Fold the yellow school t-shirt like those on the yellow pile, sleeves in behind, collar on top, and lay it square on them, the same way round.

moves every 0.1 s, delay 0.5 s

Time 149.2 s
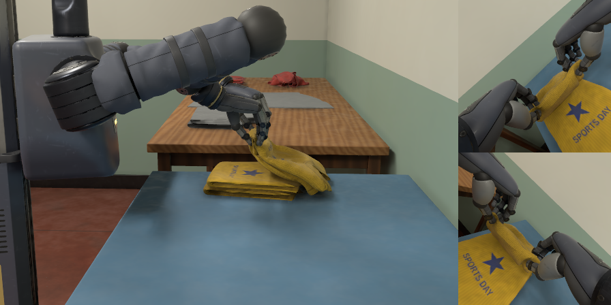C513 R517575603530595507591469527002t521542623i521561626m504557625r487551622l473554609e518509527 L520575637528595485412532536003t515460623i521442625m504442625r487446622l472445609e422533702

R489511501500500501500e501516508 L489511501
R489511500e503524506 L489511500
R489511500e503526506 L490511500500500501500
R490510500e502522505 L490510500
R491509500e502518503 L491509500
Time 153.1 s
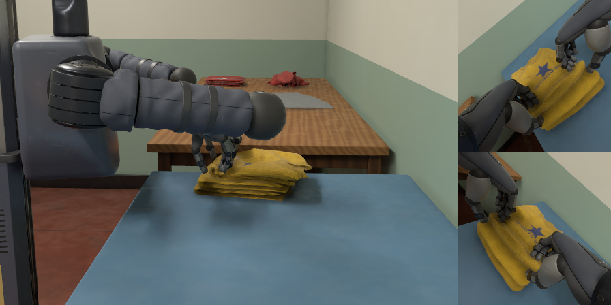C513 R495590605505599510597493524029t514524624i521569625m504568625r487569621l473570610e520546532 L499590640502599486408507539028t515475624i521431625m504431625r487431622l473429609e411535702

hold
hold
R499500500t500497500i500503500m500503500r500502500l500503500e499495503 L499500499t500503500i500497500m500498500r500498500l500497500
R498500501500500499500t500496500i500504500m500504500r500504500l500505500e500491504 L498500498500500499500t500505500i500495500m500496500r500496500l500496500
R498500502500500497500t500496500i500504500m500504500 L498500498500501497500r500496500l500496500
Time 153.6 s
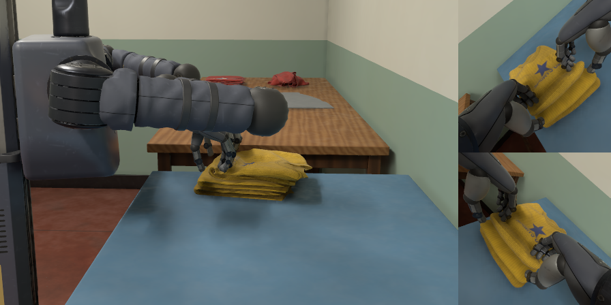C513 R494589604501600510597497524032t515523624i521570626m504570625r487571621l473572610e520544531 L498589640498599487408504539031t515476624i521430625m504429625r487429622l472427609e412535702

R498500502500500496500t500496500i500504500m500503500r501503500l500503500 L498500498500501497500t500504500i500497500m500496500r500496500l500497500
R498500501500501496500i500503500m500503500r501503500l500503500 L498500498500500497500t500503500i500497500m500497500r500497500l500497500
R499500501499501496500r500502500 L499500499499500496500
R499502501499500495500 L500502500499501494500
R499504501499500494500 L500504500499501493500
R500505500499501493500 L500505500499500493500
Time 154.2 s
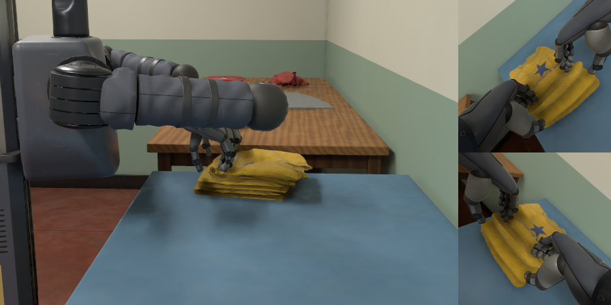C513 R494589605504599510597494524039t515520624i521574626m504574625r487575621l472577610e520542534 L498589639501599487409506540040t515480624i521425625m504426625r487425622l472423609e410535702

R501506500499501492500e496507509 L501506500499500492500
R501506500499500492500e496509508 L501506499500500493500
R500505500500500494500t501502500i500498500m500498500r500498500l500498500e497509505 L501505499500500494500t500498500i500503500m500503500r500502500l500503500
R501502499500500496500t501505500i500497500m500499500r500494500l500494500e498504503 L501503500499501496500t500494500i500502500m500501500r500505500l500505500
R502501499499500497500t500503500i500496500m500497500r500497500l500499500e499497503 L502501500499501497500t500496500i500502500m500503500r500503500l500503500
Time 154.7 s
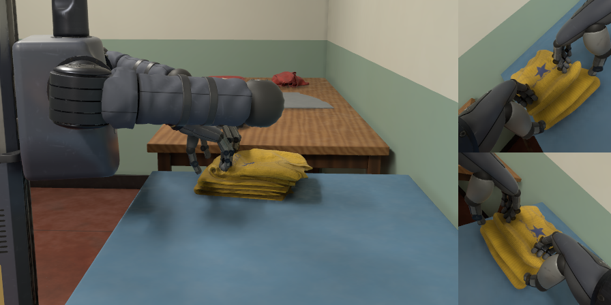C513 R493591606514599508596485523044t514518624i521577626m504577625r487577621l472579610e518541539 L498590639510598485410516540045t515483624i521423625m504423625r487423622l472421609e405535701

R502501500499500497500t500503500i500498500m500499500r500495500l500495500e499494504 L502500500500500497500t500497500i500501500m500501500r500505500l500505500
R502500500500500497500t500508499i500495499m500497500r500496500l500495500e499493504 L502500500500500497500t501493499i500505500m500503500r500504500
R502500500500500497500t500504500i500496500m500496500r500497500l500497500e499492504 L502500499500500497500t500497500m500504500
R502500499500500497500t500503500i500495500m500496500r500496500l500496500e499494503 L502500499500500497500t500497500i500504500m500504500r500504500l501504500
R502500500500500497500t500502500i500496500m500496500e499492504 L502500499499500497500t499498500i500504500m500504500
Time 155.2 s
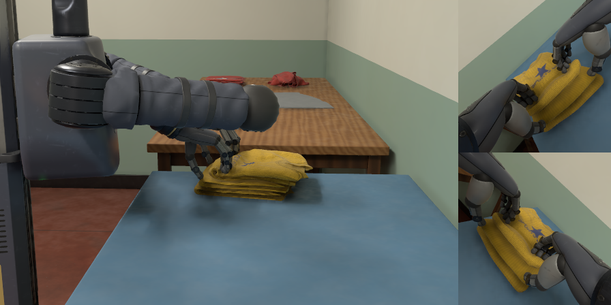C513 R494593605525597507594474523040t515520624i521574626m504575625r487573622l472576610e517544542 L499593639521596484412526541040t515479624i521425625m504425625r487426622l472424609e403535701

R502501500499500497500t500503500i500495500m500496500r500495500l500495500e499494504 L502501500499500497500t500497500i500504500m500504500r500505500l500505500
R502500500499500497500i500496500m500496500e498493505 L502500500500500497500t500497500i500504500m500504500
R502500499500500497500t500503500i500495500m500496500r500495500l500495500e498493504 L502500500500500497500t500497500i500504500m500504500r500505500l500505500
R502500499500500497500t500503500i500495500m500496500e498493504 L502500500500500497500t500497500i500504500m500504500
R502500500500500497500t500503500m500496500e498494504 L502500500500500497500t500497500i500504500m500504500
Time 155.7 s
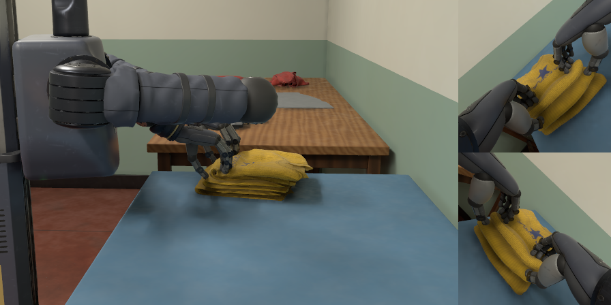C513 R496593605530595506592469523029t515525624i521569625m504570625r487568621l472571610e516540544 L500593639527595483414531541030t515475624i521430625m504430625r487432622l472430609e403535701

Rt500504500i500498500m500496500e499498502 Lt500497500i500504500
R501500500t500502500m500500501r500499500l500498500 Lt500496499i500502499m500501500r500503500l500503500
Rt500507498i500494498m500499499r500494500l500494500 Lt501489497i500506498m500502499r500504500l500504500
Rt501514496i499490497m500496499 Lt501482494i500509497m500505498r500504500l500504500
Rt501519494i499488496m501495498l501495499 Lt501484495i500509498
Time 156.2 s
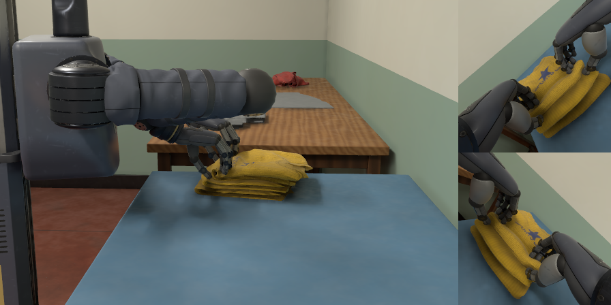C513 R497593605536593506590464523019t515529624i521562626m504564625r487562622l472564610e515536546 L501593638532593483416536541019t515471624i521436625m504437625r487438622l473436609e402535701

Rt501515495
Rt501513495i500490497m500496499r500498500 Lt501489496m500503499r500501500l500501500
Rl500499500 Li499508497m500504499r500502500l500502500
Rt501513495i499489496 Lt501488496i499509497m500505499
Ri499488496m500495498r500498500l500498500 Lr500502500
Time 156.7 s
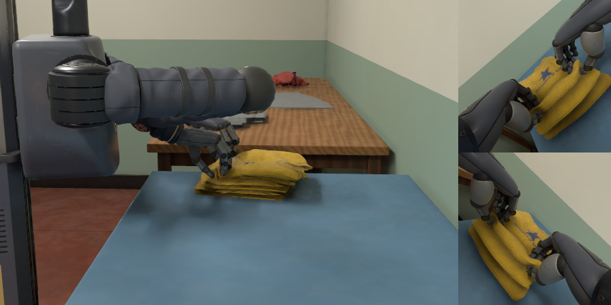C513 R497593605537593506590463523007t516537623i521558625m504560624r487556622l472559610e515536546 L501593639533593483416537541005t516460622i521441624m504440624r487442622l472441609e403535701

Rt501514495 Ll500501500
Lt501487495i499510497m501505499r500502500l500502500
hold
Rt501515495i499488496r500499500
Lt501486495i500511497m500505498r500501500l500501500
Rm501495499l500499500 Lr500501500
Rt501516494i499487495m501494498r500499500 Li500511496m500506497l500501500
Rr500498500 Lt501485494i499511496m500506498r500502500l500501500
R500497500l500499500 L501497500t501484494
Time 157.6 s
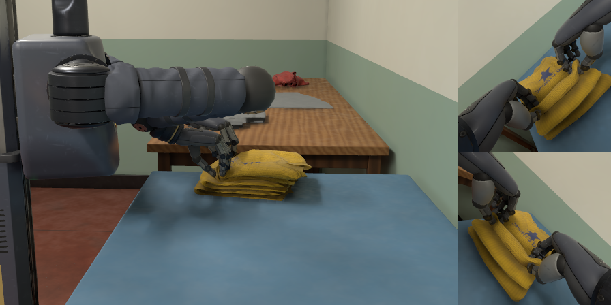C513 R497593605537593506590463523005t516538623i522557626m504559625r487553622l473555609e515536546 L501593639533593483416537541003t516460623i521442625m504442625r487446622l472445609e403535701

R500493500500500501500 L501493500
R501489499500500502500 L501489500500500501500i500512496m500506498l500501500
R502486499500500502500 L501486499500500503500
R502485499500500502500 L502484499500500503500r500501500
R502484500500500503500e503490494 L502484499500500502500t501483493m501507497l500501500e501500500
R502484500e502489494 L502484500500500502500r500502499e501501500
R501485500501500502500e501492496 L502485500501500502500
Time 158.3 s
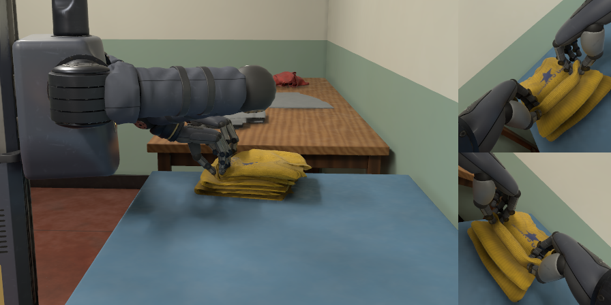C513 R497589605535594506591465523005t517538623i522557626m504558625r487551622l472553609e516535545 L502589639532593483416536540002t516460623i521443626m504443626r487448622l472447609e402535701

R501488499 L501488500501500502500e502499500
R501492499500500501500 L500492499
R501496500 L500496500
hold
L500500500
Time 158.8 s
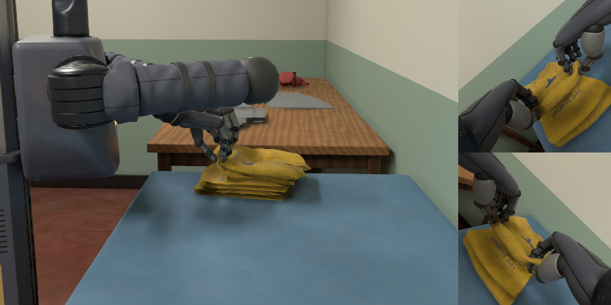C513 R498582605531595506592468523005t517538623i522557626m504558625r487551622l472553609e517530542 L503582638528595483415532541002t516460623i521443626m504443626r487449622l472448609e403534701

hold
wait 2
R499498500500500502500 L499498500500500502500
R498495500501500503500 L499495500500500503500
R498492499501500504500 L499493500500500504500
R498491499500500504500 L499491500501500504500
